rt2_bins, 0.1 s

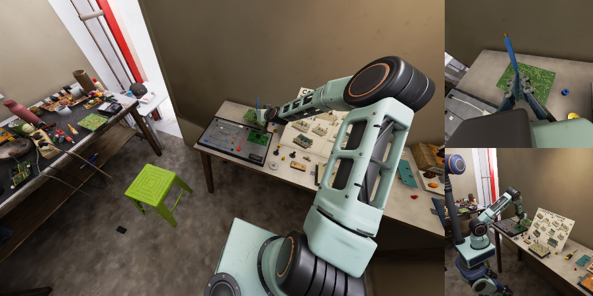R 715 224 869, 69 39 -61, 49 -87 -1, 3. Base. Camera -12 162 1462, 56 22 -80, 37 -93 0

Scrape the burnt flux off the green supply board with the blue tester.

0 144 137 129 128 128 128 255 128 128 128
